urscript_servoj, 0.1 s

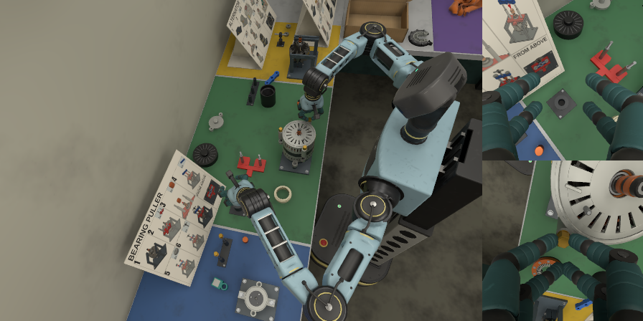R joints 87 45 -83 122 -93 99 -140, 395 -134 176, 5 -7 -100, 81 59 0, 9, tips 19 -12 130, 19 13 130, -19 6 130, -19 -5 130. L joints 81 91 -75 126 -95 53 -78, 494 298 236, 61 -28 -74, -42 -91 0, 47, tips 19 32 131, 19 -32 131, -19 -32 131, -19 32 131. Torso joints 706. Base. Camera 168 585 1198, 32 -36 -88, -87 -48 -12
servoj([1.5204, 0.7771, -1.4401, 2.1227, -1.6198, 1.7245, -2.4380]) # right
rq_move(235) # right
set_thumb([0.019, -0.012, 0.130]) # right
set_index([0.019, 0.013, 0.130]) # right
set_middle([-0.019, 0.006, 0.130]) # right
set_ring([-0.019, -0.005, 0.130]) # right
servoj([1.4111, 1.5915, -1.3159, 2.1986, -1.6584, 0.9220, -1.3536]) # left
rq_move(147) # left
set_thumb([0.019, 0.032, 0.131]) # left
set_index([0.019, -0.032, 0.131]) # left
set_middle([-0.019, -0.032, 0.131]) # left
set_ring([-0.019, 0.032, 0.131]) # left
set_torso([0.706])
set_base([0.000, 0.000, 0.0000])

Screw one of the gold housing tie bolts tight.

servoj([1.5111, 0.7737, -1.4289, 2.1211, -1.5857, 1.7588, -1.9095]) # right
rq_move(255) # right
set_thumb([0.019, 0.003, 0.124]) # right
set_index([0.019, -0.008, 0.120]) # right
set_middle([-0.019, -0.015, 0.118]) # right
set_ring([-0.019, 0.016, 0.117]) # right
set_thumb([0.019, 0.032, 0.132]) # left
